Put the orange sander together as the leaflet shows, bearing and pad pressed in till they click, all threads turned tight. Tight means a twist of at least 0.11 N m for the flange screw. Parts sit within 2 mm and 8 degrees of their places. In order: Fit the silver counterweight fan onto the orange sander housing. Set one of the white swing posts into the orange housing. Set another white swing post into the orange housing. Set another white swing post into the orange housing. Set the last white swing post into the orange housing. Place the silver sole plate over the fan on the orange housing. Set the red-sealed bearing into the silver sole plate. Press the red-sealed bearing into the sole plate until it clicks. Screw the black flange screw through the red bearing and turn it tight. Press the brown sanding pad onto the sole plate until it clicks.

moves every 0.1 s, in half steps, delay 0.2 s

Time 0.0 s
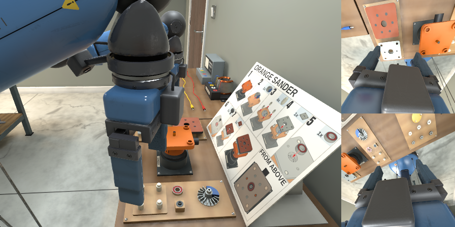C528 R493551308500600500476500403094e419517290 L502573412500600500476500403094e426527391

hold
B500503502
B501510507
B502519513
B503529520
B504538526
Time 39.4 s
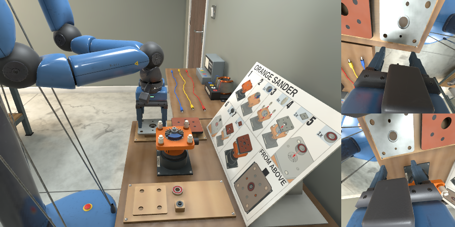C528 R486595405499600500600501506068e418531365 L484598441500600500400500493068e406531458

R500500500
hold
R499504498 L500502500
R501516497500498500500 L502516499
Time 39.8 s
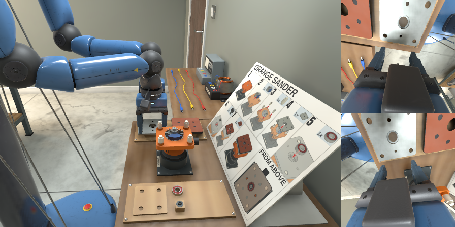C528 R486598405500600500600500507068e418531365 L484598441500600500400500493068e406531458

R501528497 L501528497
R502530499 L501532497
R500528500 L501528497
R498516505 L500516494
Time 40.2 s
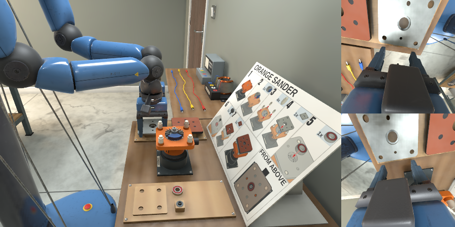C528 R487603405500600500600500508068e419530365 L484604441500600500400500493068e407531458

R497504510 L498504490
R499498513 L499498487
R499498513 L502498488
L502498488500500500500
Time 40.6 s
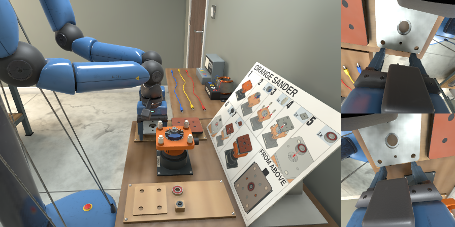C528 R487606406500600500600500508068e420530366 L484606439500600500400500493068e408531458

R498492512502500499500 L502494488
R500472511 L502474488
R503450507 L505448485
R506430500 L508428477
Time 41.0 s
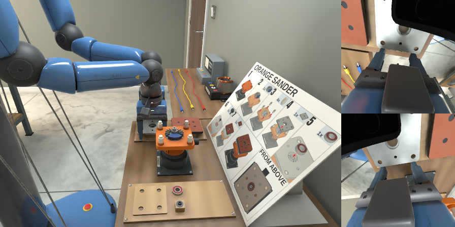C528 R486603406500600498600500507068e419530366 L484604439500600502400500493068e408531457

R508418493 L511418468
R510414487 L513414463
R514416481 L517416457
R520428468 L523428445
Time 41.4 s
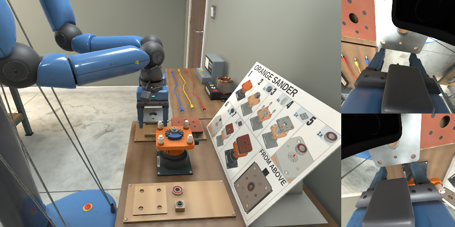C528 R488587403500600498600500507068e418531364 L486587435500600502400500493068e409530456

R525442455 L529442432
R531464442 L535462419
R534482435 L538480412
R535494432 L538490407
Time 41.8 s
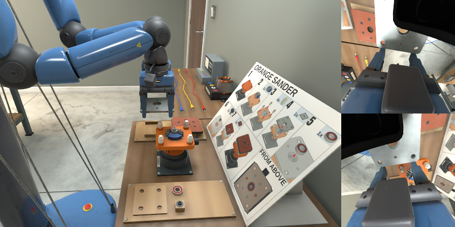C528 R492576393500600499600500507068e420531363 L490576426500600502400500493068e415529453

R535498430 L538494407
R535498430 L538496407
R532500435 L535498411
R525508449 L529504426
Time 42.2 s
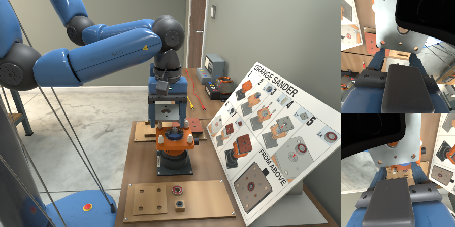C528 R500575376500600499600500507068e423530360 L498575409499600502400499493068e426523445

R517514467 L521510444
R508510488 L512506465
hold
hold
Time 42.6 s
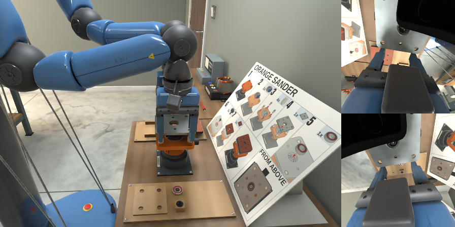C528 R506578364500600499600500507068e426529357 L503578397499600502400499493068e434517436

hold
hold
hold
hold
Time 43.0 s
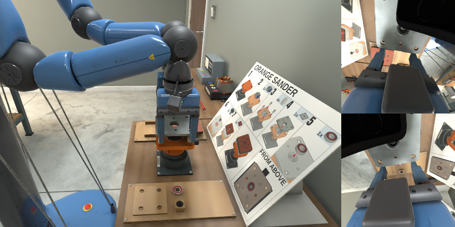C528 R506578364500600499600500507068e427529357 L503578397499600502400499493068e435516436

R498502512 L502498488
R498506512 L502502488
R498508512 L502504488
R498508512 L502504488
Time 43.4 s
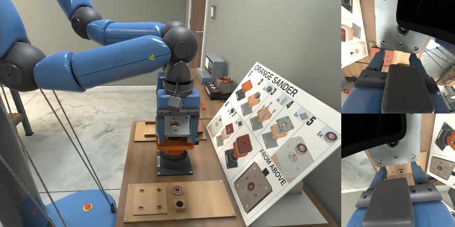C528 R506578364500600499600500507068e426529357 L503578397499600502400499493068e435516436

R498508512 L501506487
R497510510 L501506487
R497508510 L501506487
R498504512
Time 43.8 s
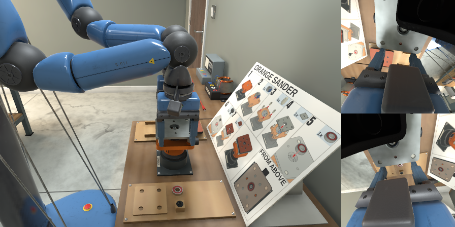C528 R506580364500600498600500507068e426529357 L503580397499600502400499493068e435516436

hold
hold
R499500498504500500504 L501500502496500500504
R500494485 L501496513
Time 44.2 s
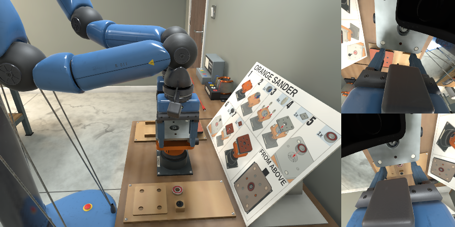C528 R506581364500600498600500507068e426529357 L503581397499600502400500493068e435516436

R500476483 L500478517
R500464489 L501464514499500498500
R501476480 L506472530
R501498470 L512490551
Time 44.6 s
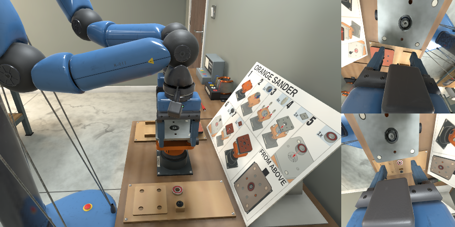C528 R506578362500600500600500507071e426529357 L504578399500600500400500493072e434517438

R503532464 L521506574
R503564464 L527518590
R503584469 L530524598
R502588473 L528524597
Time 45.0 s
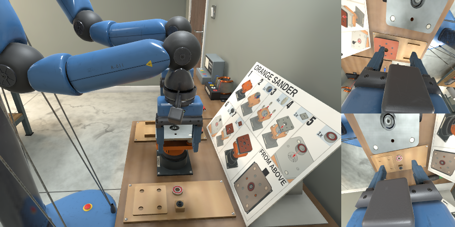C528 R506581355500600501600500507072e427529355 L507577412500600500400500493072e433519442

R502574482 L525522595
R500554489 L526520593
R499528496 L521516575
L515512554
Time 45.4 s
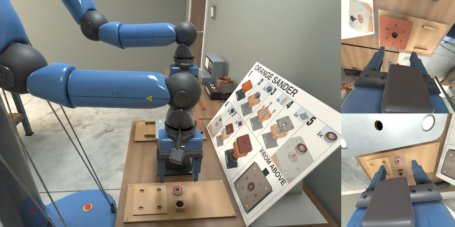C528 R507599350500600501600500507072e428529354 L514582436500600500400500493072e436519452

R498500501 L507506529
hold
L500498500
hold
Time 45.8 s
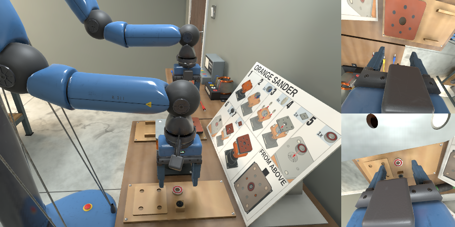C528 R507600350500600500600500507072e428529354 L516584443500600500400500493072e437519455

R500502500500500500465
R500514500
R500526500500502500500
R502530499
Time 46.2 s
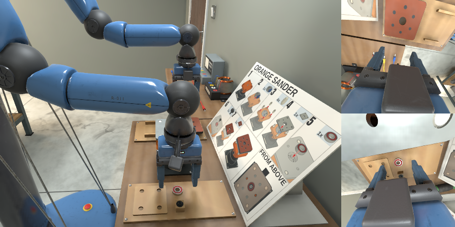C528 R507602350500600500600500507072e428529354 L516584443500600500400500493072e437519455

R499526498
R499514498
hold
L498500501
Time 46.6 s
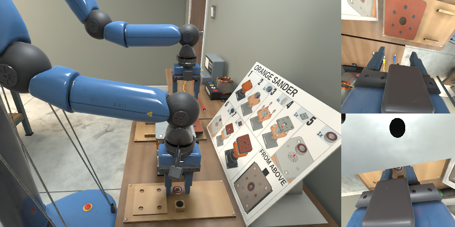C528 R507607349500600500600500506037e429528353 L516584443500600500400500493072e437519455

hold
R498500501498500501463
hold
hold
hold
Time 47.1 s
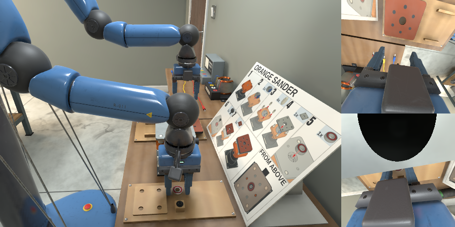C528 R507607349500600500600500506037e429528353 L516584443500600500400500493072e437519455

hold
R500498500
R500494500
R501472502
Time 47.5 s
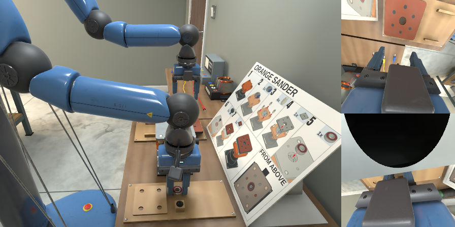C528 R507607349500600500600500506026e429528354 L516584443500600500400500493072e437519455

R501446502
R499422509
R497410519
R496406527
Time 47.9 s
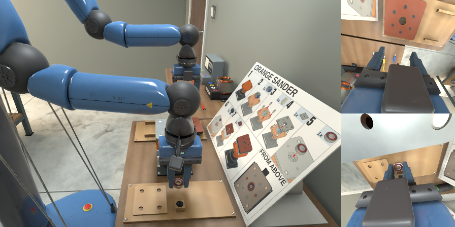C528 R507596350500600500600500506026e427529354 L516584443500600500400500493072e437519455

R498410538
R496430555
R497452572
R495476586
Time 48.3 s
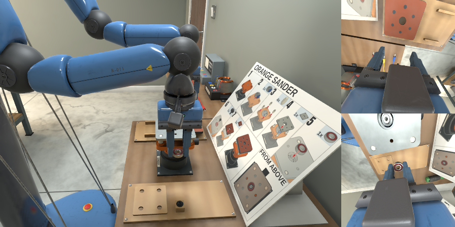C528 R506578359500600499600500506026e427529356 L516584443500600500400500493072e437519455

R493492591
R493504574
R495508552
R498506527
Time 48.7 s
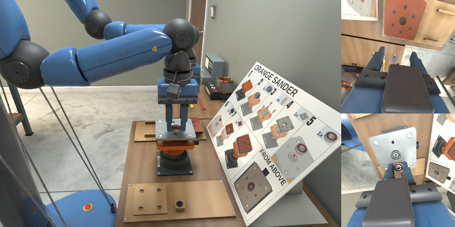C528 R505575375500600499600500506026e427529360 L516584443500600500400500493072e437519455

hold
hold
hold
R499502498
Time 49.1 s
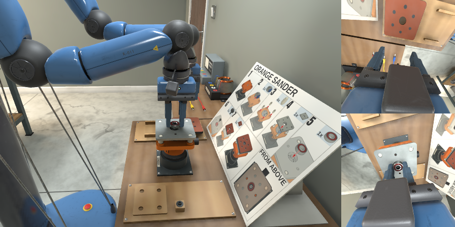C528 R505576380500600500600500506026e428529361 L516584443500600500400500493072e437519455

hold
R499506498
R499508498
R499510498
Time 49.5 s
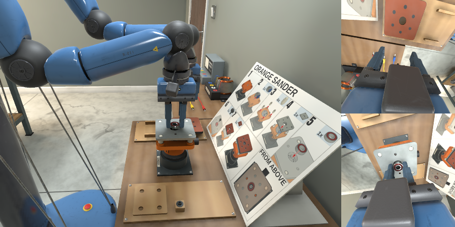C528 R505576380500600500600500506026e428529361 L516584443500600500400500493072e437519455

R498510501
hold
hold
hold
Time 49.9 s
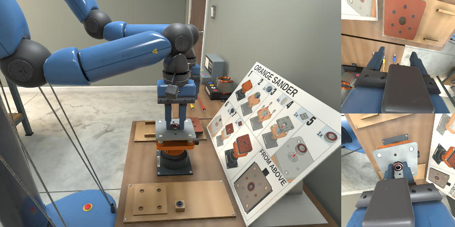C528 R505578380501600500600499506026e428529361 L516584443500600500400500493072e437519455

R500498500
R500490500
R500488500
hold
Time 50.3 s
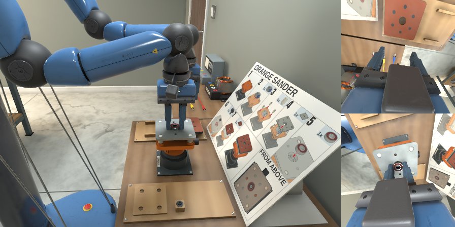C528 R505577380500600500600500506026e428529361 L516584443500600500400500493072e437519455

hold
hold
R498500501
R498502501
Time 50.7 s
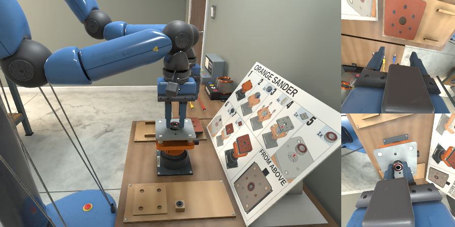C528 R505576380500600500600500506026e428529361 L516584443500600500400500493072e437519455

R498506501
R500508500
R500508500
R500508500
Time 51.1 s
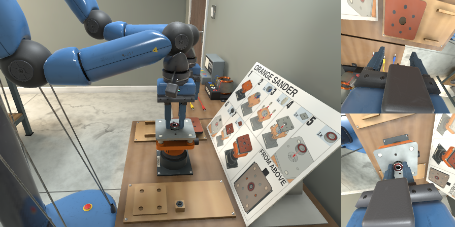C528 R504577380500600500600500506026e427529361 L516584443500600500400500493072e437519455

hold
hold
hold
hold
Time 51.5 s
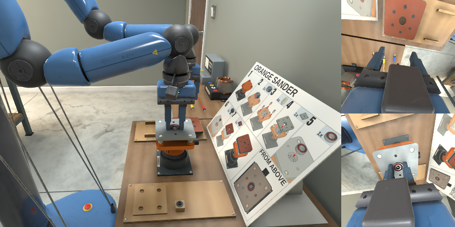C528 R505578380500600500600500506026e427529361 L516584443500600500400500493072e437519455

R499500498500500500510
R500500500500500500509
hold
hold
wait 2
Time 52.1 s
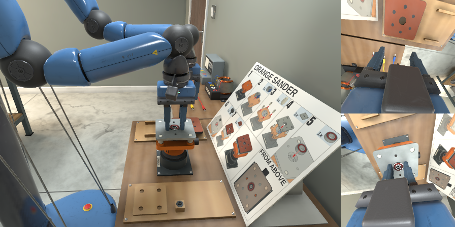C528 R505578380500600500600500506035e427529361 L516584443500600500400500493072e437519455

R500496500
R500488500
R500486500
hold
hold
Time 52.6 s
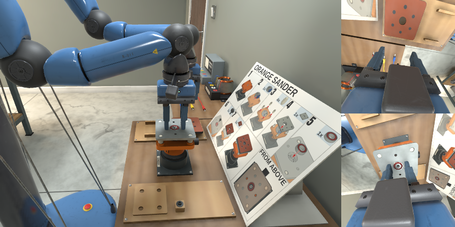C528 R505577380500600500600500506035e428529361 L516584443500600500400500493072e437519455

hold
R498500501500500500478
hold
hold
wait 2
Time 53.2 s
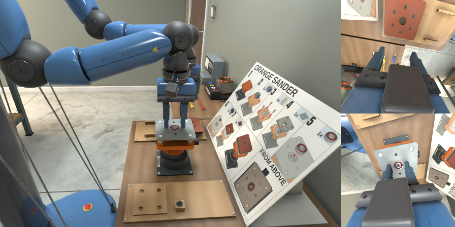C528 R504577380500600500600500506022e428529361 L516584443500600500400500493072e437519455

hold
R500502500
R500508500
R500512500
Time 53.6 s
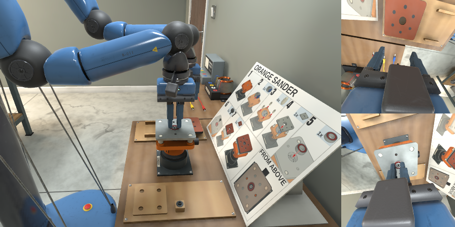C528 R504577380500600500600500506013e427529361 L516584443500600500400500493072e437519455

R497514499
R497514499
R496520500
R495528498
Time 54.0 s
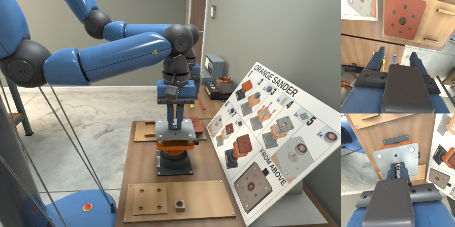C528 R505578380500600500600500506013e427529361 L516584443500600500400500493072e437519455

R493534499
R493538499
R490546497
R490548497
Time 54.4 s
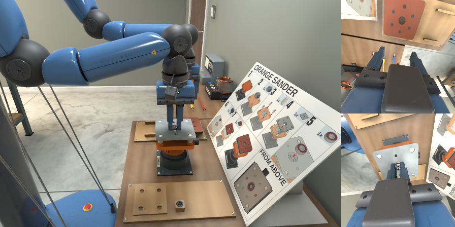C528 R504578380501600500600499506013e428529361 L515584443501600500400501493072e437519455

hold
R493534499
R497506499
R500492500
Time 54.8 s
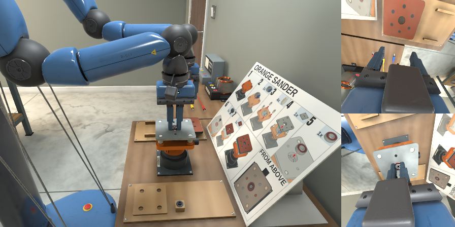C528 R504578380501600500600499506013e428529361 L515584443501600500400501493072e437519455

R500490500
R498490501
hold
hold
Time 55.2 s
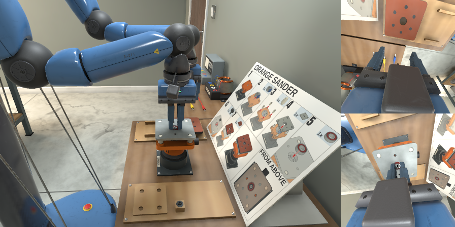C528 R505578380499600500600501506013e428529361 L516584443500600500400500493072e437519455

hold
hold
R504502499
hold
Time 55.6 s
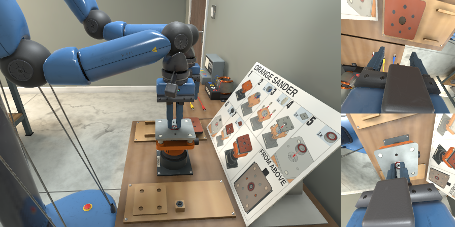C528 R504577380500600500600500506013e427529361 L516584443500600500400500493072e437519455

hold
hold
R500490483500486500513
R502482461500472500500
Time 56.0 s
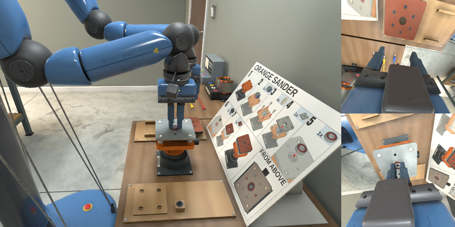C528 R505577380500600500600500506013e428529361 L516584443500600500400500493072e437519455

R506486433500456500500
R508496411500444500500
R506508401500438500500
R505522403500438500500
